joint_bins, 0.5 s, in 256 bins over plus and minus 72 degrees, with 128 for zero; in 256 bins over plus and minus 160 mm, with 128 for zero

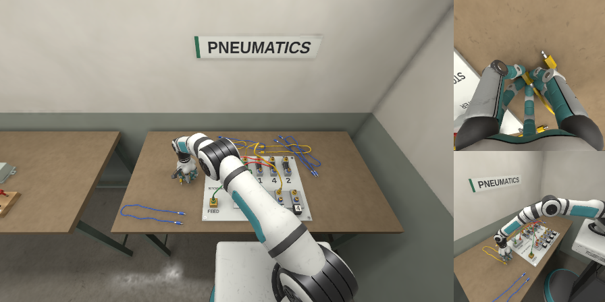R joints -36 76 55 4 55 25, 583 401 16, -11 -2 -99, 98 15 -12, 22, tips 0 -26 146, 13 -4 148, 9 12 147, -10 13 147, -15 -5 147. Torso joints 842. Base. Camera 20 190 933, 64 0 -77, 0 -100 0

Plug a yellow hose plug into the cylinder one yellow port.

128 126 129 128 128 128 5 128 134 125 119 131 123 123 121 123 133 121 123 136 131 123 128 128 128 128
